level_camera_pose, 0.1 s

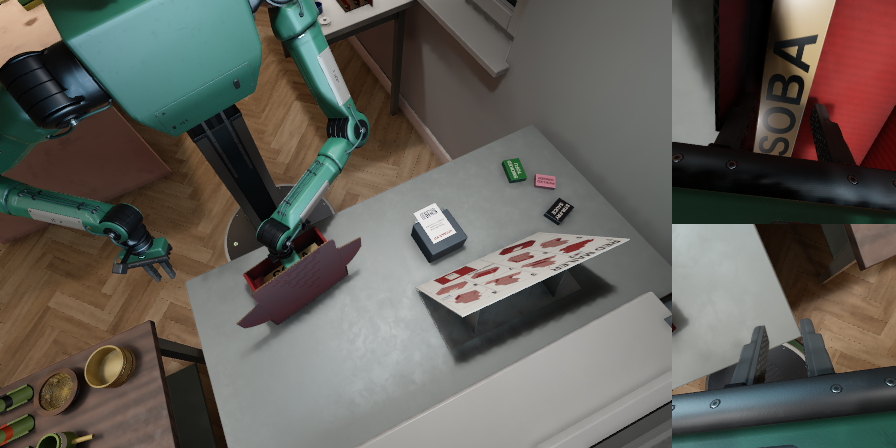R -575 902 309, 7 94 -34, -98 1 -18, 31. L -239 1011 369, -1 100 -1, 58 0 -81, 52. Base. Camera 1049, -9 89 44, 99 10 0
R356726327507594466402501482031 L440753342499600499558500419052 B500500500

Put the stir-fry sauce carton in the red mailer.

L440741342500600500558500419052
